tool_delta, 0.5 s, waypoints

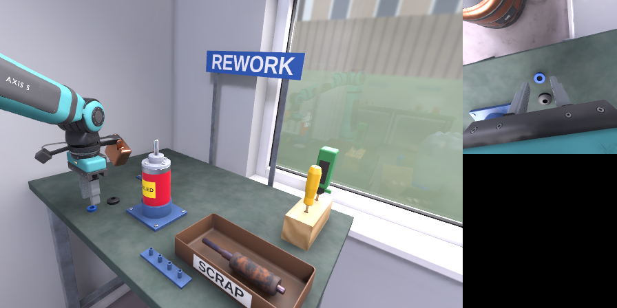R -354 347 563, 0 100 0, -81 0 58, 40. Camera 1168, 3 32 95, 100 -9 0

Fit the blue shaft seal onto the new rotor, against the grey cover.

R500499527500500500500
